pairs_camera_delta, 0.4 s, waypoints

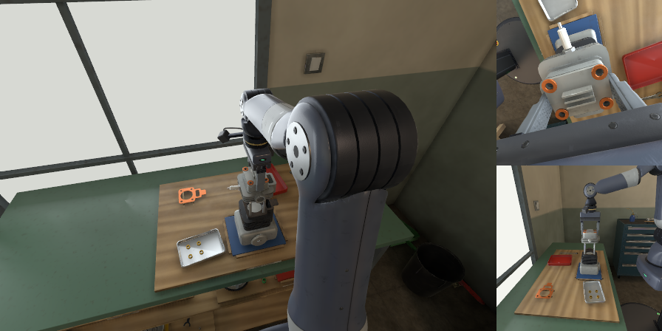R 22 32 682, 0 76 65, -24 -63 74, 78. Base. Camera 757, 0 -76 -65

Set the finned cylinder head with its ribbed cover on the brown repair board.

position x=+0 y=-11 z=-9 rotation rx=+0.2 ry=-0.1 rz=+0.0 grip=-10 | base forward=+1 left=+0 turn_left=+0.0
